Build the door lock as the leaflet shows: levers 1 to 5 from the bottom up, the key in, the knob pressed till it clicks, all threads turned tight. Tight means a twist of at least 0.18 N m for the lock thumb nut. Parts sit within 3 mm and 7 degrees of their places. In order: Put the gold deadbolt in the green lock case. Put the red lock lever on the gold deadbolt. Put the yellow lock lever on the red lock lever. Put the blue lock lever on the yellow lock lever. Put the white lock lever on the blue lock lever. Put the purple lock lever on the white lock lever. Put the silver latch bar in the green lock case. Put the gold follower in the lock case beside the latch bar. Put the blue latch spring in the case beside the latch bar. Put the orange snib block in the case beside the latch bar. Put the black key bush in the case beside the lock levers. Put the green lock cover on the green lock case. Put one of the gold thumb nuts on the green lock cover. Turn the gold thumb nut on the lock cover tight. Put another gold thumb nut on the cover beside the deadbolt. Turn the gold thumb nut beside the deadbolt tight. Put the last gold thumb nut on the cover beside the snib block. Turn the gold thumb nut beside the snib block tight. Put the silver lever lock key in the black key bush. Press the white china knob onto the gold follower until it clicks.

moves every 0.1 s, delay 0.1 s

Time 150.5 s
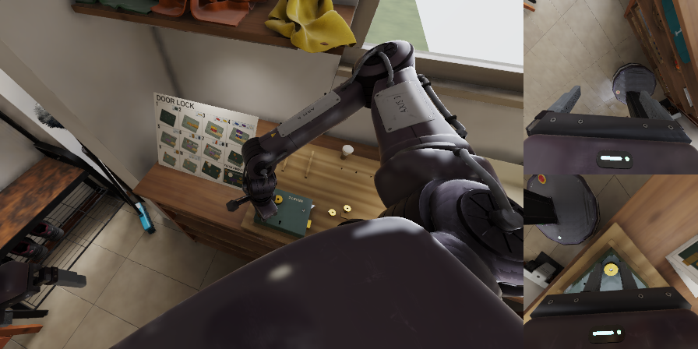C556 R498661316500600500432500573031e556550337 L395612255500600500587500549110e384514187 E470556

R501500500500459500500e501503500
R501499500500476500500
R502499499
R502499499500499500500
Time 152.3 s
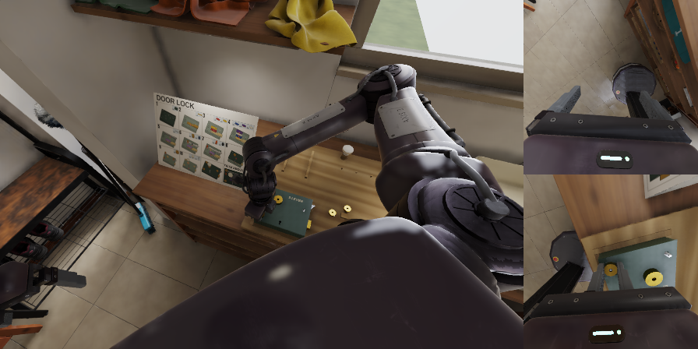C556 R498660316500600500569500573022e562560335 L395612254500600500587500549110e384514186 E470556

R502499498500558500500
R502499498500558500500
R501499498500558500500
R501499498500558500500e502506499
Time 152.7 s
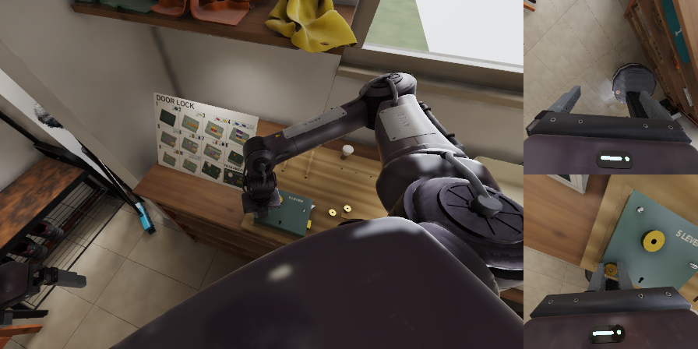C556 R498661316500600500600500493022e564564334 L395612254500600500587500549110e384514186 E470556

R501499498500558500500
R501499498500558500500
R501499498500558501500e502505498
R501499498500558501500
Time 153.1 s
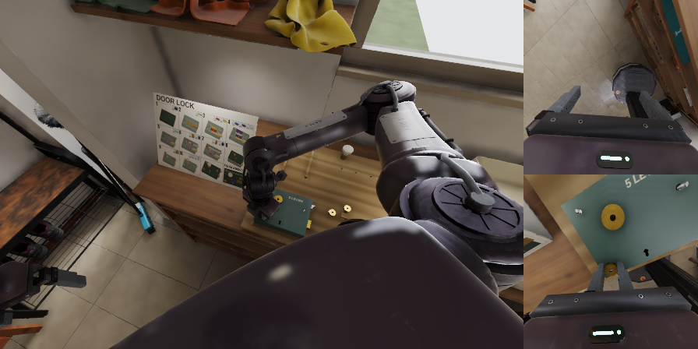C556 R498660316500600500558500418022e565566333 L395612254500600500587500549110e384514186 E470556

R501499498500558500500e500501500
R501499498500558500500e498498501
R501499498500558500500
R501499498500558500500
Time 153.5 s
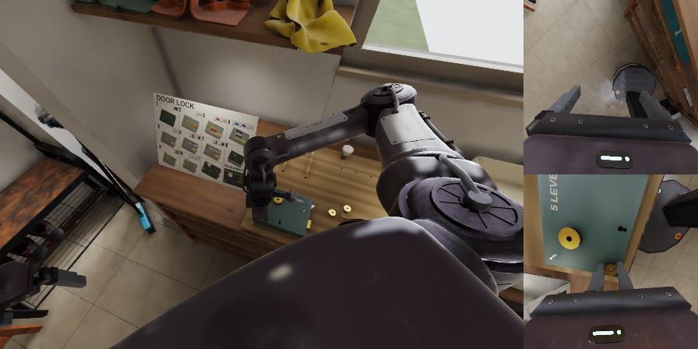C556 R498661316500600500473500404022e565567333 L395612254500600500587500549110e384514186 E470556

R501499499500557500500e500504499
R501499499500551500500
R501499499500541500510
R501499499500524500500
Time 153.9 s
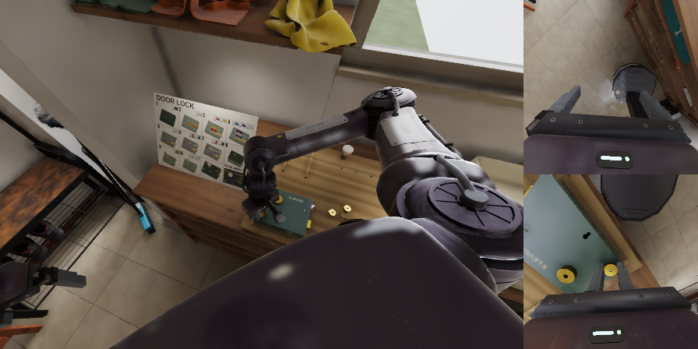C556 R498661316500600500412500453022e566569332 L395612254500600500587500549110e384514186 E470556

hold
hold
hold
hold
